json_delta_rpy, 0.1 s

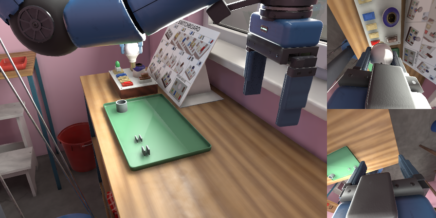R 570 -295 279, 0 0 -100, 0 -100 0, 94. L 397 408 183, 0 -1 -100, 99 -16 0, 59. Base. Camera 356 -625 457, 14 87 -46, 99 -17 -2

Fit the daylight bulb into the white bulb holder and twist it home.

{"left": {"position": {"x": 6.6, "y": 19.7, "z": 0.8}, "rotation": {"roll": -0.1, "pitch": 0.3, "yaw": 2.8}, "grip": 0.58}}
